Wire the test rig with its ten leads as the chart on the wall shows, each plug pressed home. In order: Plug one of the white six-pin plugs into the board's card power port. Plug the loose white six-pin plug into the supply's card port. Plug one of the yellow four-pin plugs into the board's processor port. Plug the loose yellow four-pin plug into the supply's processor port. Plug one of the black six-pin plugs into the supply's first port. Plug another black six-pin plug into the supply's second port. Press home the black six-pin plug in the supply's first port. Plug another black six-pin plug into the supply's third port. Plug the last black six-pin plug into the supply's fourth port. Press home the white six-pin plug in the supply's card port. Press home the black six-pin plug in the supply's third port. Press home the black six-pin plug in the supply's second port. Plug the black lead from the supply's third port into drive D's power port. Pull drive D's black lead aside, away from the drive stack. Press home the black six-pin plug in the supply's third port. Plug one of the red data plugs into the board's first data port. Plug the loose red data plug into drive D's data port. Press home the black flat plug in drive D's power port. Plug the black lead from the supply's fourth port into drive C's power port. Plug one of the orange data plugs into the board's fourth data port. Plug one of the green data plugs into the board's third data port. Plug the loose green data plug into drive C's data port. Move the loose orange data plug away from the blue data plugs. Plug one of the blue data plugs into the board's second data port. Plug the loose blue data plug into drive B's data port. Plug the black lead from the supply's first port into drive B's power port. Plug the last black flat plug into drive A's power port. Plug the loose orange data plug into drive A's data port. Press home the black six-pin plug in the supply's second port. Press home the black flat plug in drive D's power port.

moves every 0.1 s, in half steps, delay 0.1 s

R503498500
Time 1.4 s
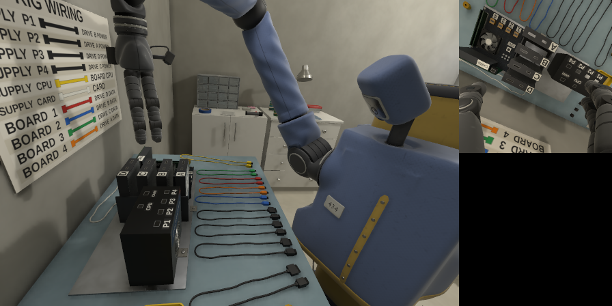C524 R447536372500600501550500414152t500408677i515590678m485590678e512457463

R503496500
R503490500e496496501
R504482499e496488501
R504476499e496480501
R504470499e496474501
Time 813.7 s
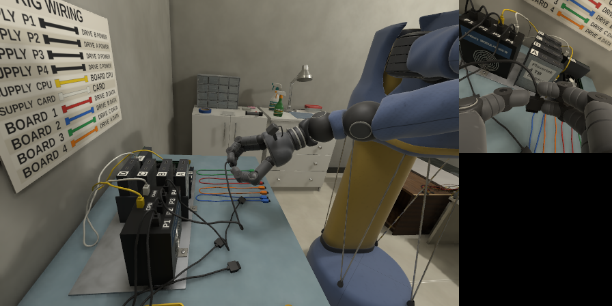C524 R500565381411546498479465591011t500481658i515511659m485518661e648479304

R441476502485512534500
R441476502487512535500e505632517
R441478502488510537500e494622520
R436482509491510534500e476604521
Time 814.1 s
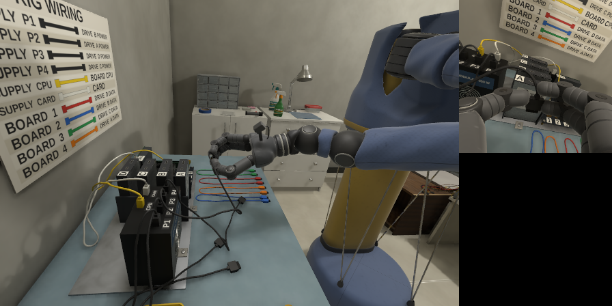C524 R487560381403525502494472596011t500481658i515511659m485518661e650506305

R435488516493508527500e457586522
R440498525496504518500e449568519
R449504528
R454504528
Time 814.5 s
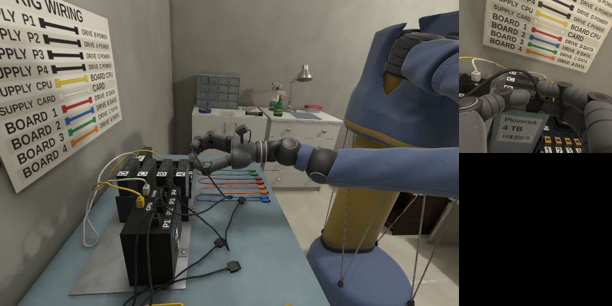C524 R473559385401510505503477597011t500481658i515511659m485518661e642523309

R460504528500500503500
R476502518
hold
R503496503
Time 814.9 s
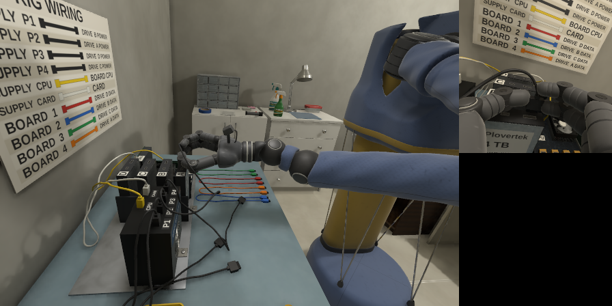C524 R466560388400508505503477597011t500481658i515511658m485518661e633529312

hold
hold
hold
R501502501t500513493i500493496m500485493
R503504503t500514493i500492496m500484493
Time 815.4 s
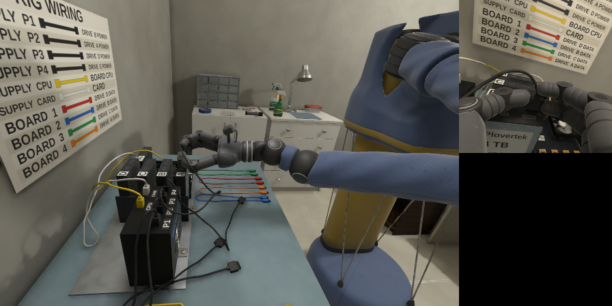C524 R466560389400508505503477597011t500481658i515511658m485518661e633529312

R503502503
hold
hold
R503500500504502501500
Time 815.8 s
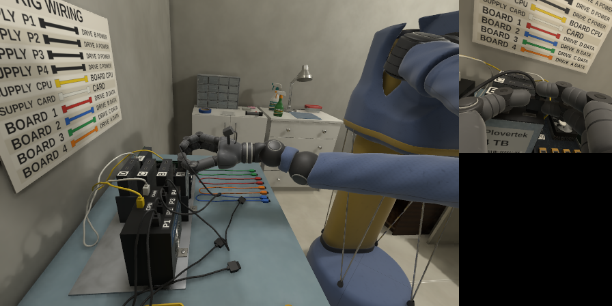C524 R466561389400508505503477597010t500482658i515510658m485518661e633530312

R503502497507504502500e504496499
R503500497504504501500
R503496500501502501500
hold
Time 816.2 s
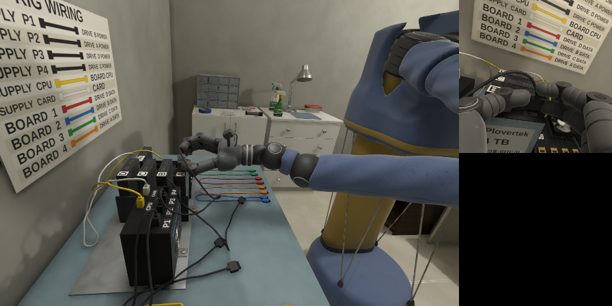C524 R466562388401507508505474596010t500482658i515510658m485518661e634530312

hold
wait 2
R501500501499500501500
R501502501499500504500
R501502501
